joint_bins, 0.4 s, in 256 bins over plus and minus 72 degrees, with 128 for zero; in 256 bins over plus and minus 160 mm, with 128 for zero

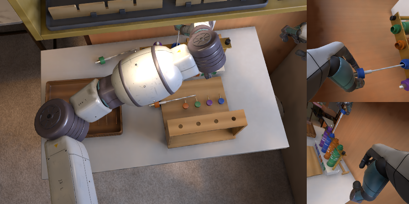R joints 117 79 -100 93 129 -39 -49, 737 -471 269, 23 21 -95, 70 64 31, 28, tips 24 24 133, 25 91 135, 9 54 93. L joints 99 15 -68 101 17 -89 -1, 823 -84 390, 65 52 -55, -64 77 -1, 15, tips 22 -33 153, 23 -81 155, 9 -56 78. Torso joints 481. Base. Camera 263 77 1195, 33 -4 -94, -13 -99 0

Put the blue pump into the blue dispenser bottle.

128 128 128 128 128 128 128 60 128 128 128 128 128 128 128 128 128 121 130 122 128 120 133 133 0 128 128 128 128 128 128 128 128 128 128 128 128 128
